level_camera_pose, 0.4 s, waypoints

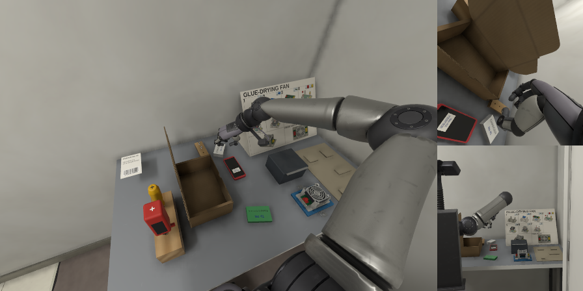R 29 433 447, -2 97 25, -100 0 -7, 9, tips 15 24 90, 14 55 92, 6 36 62, -8 34 55. Base. Head -27 44. Camera 595, 0 70 72, 100 0 0
R507608362498597525400500493009t500500500i500500500m500500500r500500500 B500500500 E500500

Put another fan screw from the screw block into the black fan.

R507608362498597525400500493052t501469514i499529513
